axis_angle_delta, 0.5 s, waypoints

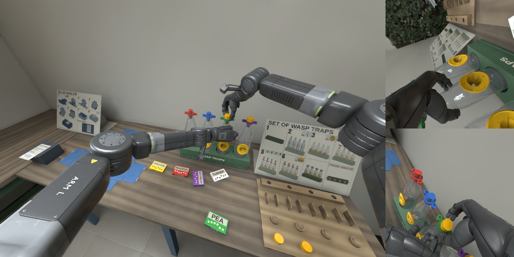R 652 -173 308, 0 1 -100, 97 23 0, 38, tips 15 20 124, 23 74 125, 6 73 125, -10 41 66, -21 39 59. L 646 -174 205, 89 -26 -37, 29 96 0, 53, tips 15 -11 124, 23 -80 125, 6 -78 125, -10 -43 56, -22 -42 51. Base. Head 0 36. Camera 85 -2 646, 80 0 -59, 0 -100 0

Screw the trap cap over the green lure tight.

right position: 0.2 0.2 0.0; rotation: -0.99 0.11 0.03 0.7; gripper: 1.0; thumb: 0.0 0.6 0.0; index: 0.0 -0.6 -0.1; middle: 0.0 -0.5 -0.1; ring: 0.0 0.0 0.0; little: 0.0 0.0 0.0
left position: 0.0 0.0 0.0; gripper: 3.8; thumb: 0.2 -3.3 -0.7; index: -0.1 1.7 -0.3; middle: 0.0 1.3 -0.4; ring: 0.0 0.1 0.0; little: 0.0 0.0 0.0
base: 0.0 0.0 0.0
head: 0.1 0.1
